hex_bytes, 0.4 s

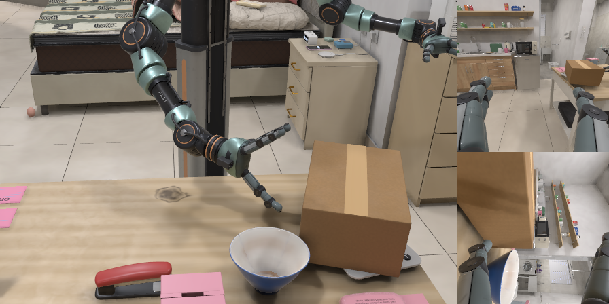R 124 537 923, 82 6 -57, 7 -100 -1, 126, tips 0 -76 144, 12 104 128, -12 102 129. L 680 450 1503, 3 7 -100, -100 8 -3, 126, tips 0 75 145, 12 -74 147, -12 -74 147. Camera 693, 1 46 89, 100 -3 0

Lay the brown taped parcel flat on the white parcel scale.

done
